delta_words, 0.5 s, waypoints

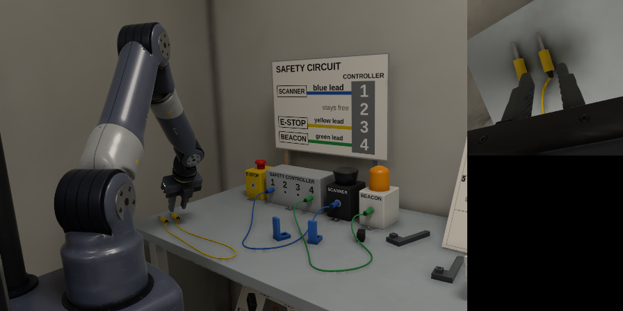R -201 409 1242, -28 84 46, 85 0 53, 30. Base. Camera 462, -1 21 98, 100 7 0

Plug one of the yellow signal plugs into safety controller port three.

R left 10 down 36 away 21 ccw 3 tipleft 1
